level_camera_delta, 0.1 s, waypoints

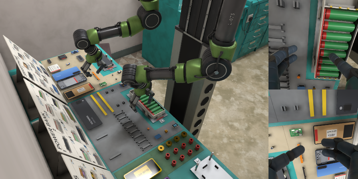R -214 778 986, -12 99 -7, -81 -14 -56, 33, tips 0 -26 130, 12 24 131, -12 24 131. L 52 817 794, 0 100 1, 83 0 56, 71, tips 0 45 146, 12 -44 147, -12 -44 147. Base. Camera 1670, 1 67 74, 100 -2 0

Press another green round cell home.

R500501500500500500501t500500500i500501500m500501500 L501512499499501500501t500500500i500499500m500500500 B501500500
